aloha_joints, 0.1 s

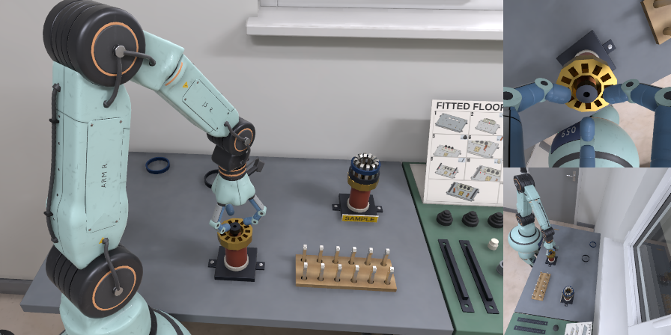R joints 38 7 133 5 36 114, 259 -206 1015, 0 0 -100, -91 -41 0, 40, tips 0 -28 132, 24 14 132, -24 14 133. Torso joints 314. Base. Camera -472 -295 1755, 78 5 -62, 6 -100 -1
[0.670, 0.118, 2.329, 0.086, 0.633, 1.983, 0.28, 0.000, -0.028, 0.132, 0.024, 0.014, 0.132, -0.024, 0.014, 0.133, 0.314, 0.000, 0.000, 0.000]

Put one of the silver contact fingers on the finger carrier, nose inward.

[0.671, 0.107, 2.323, 0.084, 0.651, 1.984, 0.28, 0.000, -0.028, 0.132, 0.024, 0.014, 0.132, -0.024, 0.014, 0.133, 0.314, 0.000, 0.000, 0.000]
